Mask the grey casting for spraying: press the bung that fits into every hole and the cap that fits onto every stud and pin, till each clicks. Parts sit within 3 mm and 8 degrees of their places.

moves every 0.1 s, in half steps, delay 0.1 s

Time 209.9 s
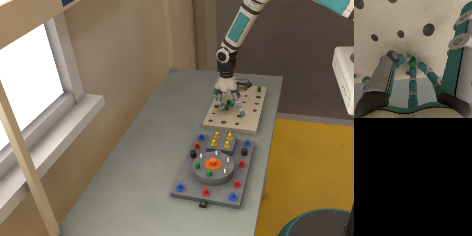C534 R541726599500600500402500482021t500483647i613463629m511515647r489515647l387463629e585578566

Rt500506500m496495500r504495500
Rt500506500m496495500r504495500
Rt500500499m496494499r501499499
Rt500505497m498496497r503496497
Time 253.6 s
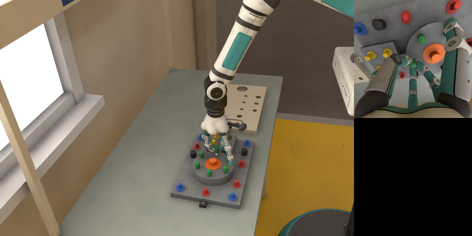C534 R522715511500600500401500487011t500487646i595469643m508510647r491512647l406469642e576566514

R503512502i496501502m487484487l504501502
R502512501l504501502
R502512501i497501502l503501501
R503516502
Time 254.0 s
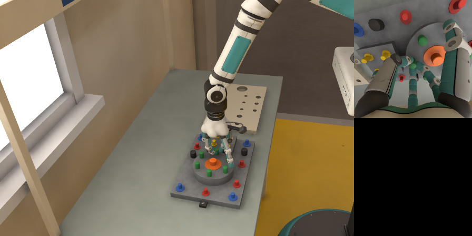C534 R522718511500600500401500487010t500488646i591470644m507510647r491512646l409470644e575568514

hold
hold
R503508502
R503500502
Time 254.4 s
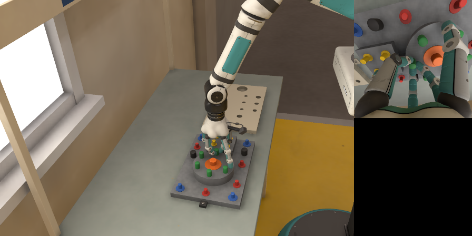C534 R522718511500600500401500487010t500488646i590471645m507510647r491511646l411471644e575568514

R503496502
R503492502
hold
hold
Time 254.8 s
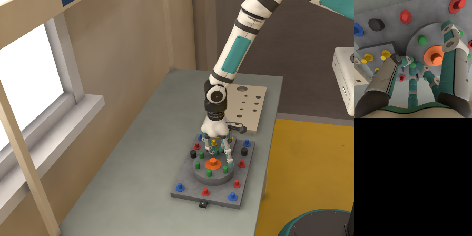C534 R522718511500600500401500487010t500487646i590471645m508510647r491512646l411471644e575568514

R502496501t500515491m491487491r509488492
R502498501t500505497m497496497r503496497
Rt500499500m500501500r500501500
R502494501m500501500r500501500
R502486501m500501500r500501500
R503474502t500500499m500500499r500500499
R505454503t500498499i503499499m502502499r498502499l497499499
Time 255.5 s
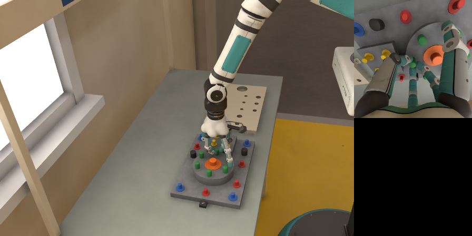C534 R522716511500600500401500487015t500485647i590471645m509512647r490513647l411471644e576566514

R510438503t500493500i510497495m505506500r496505500l490497495
R520420502t500490500i513496492m506509500r494508500l487496493
R533410502t500489500i511496493m507510500r493510500l487496492
R551416503t500488500i513496490m507510500r493510500l488496491
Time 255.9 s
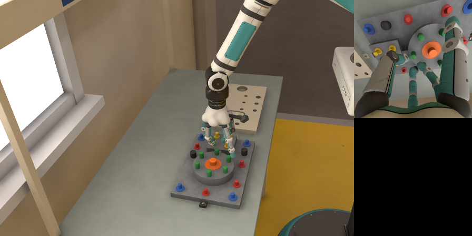C534 R525701511500600500401500487028t500478646i600468640m513517646r486518646l401468639e586553514

R563434506t500488500i509497493m507510500r493510501l490497492
R563454506t500490500i506498495m507509500r494509501l492498494
R555472503i504499496r496505500l495498496
R542484503i503499497
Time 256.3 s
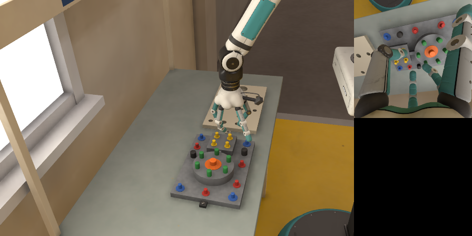C534 R537688512499600500401499487056t500464646i610464632m521528646r479529647l389464630e598542515

R528492504i503499497r500501500
R514496503m500501500
hold
Ri503499497
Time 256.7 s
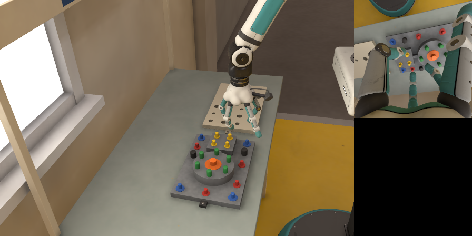C534 R542687512500600500401500487060t500462646i611464631m522531646r478531646l387463629e601541515

hold
hold
hold
hold
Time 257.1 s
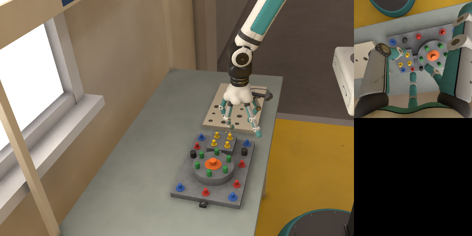C534 R542687512500600500401500487060t500462646i611464631m522531646r478531646l387463629e600541515

hold
hold
hold
hold
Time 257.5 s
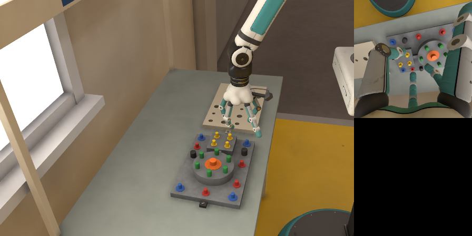C534 R542687512500600500401500487060t500462646i611464631m522531646r478531646l387463629e600541515

done
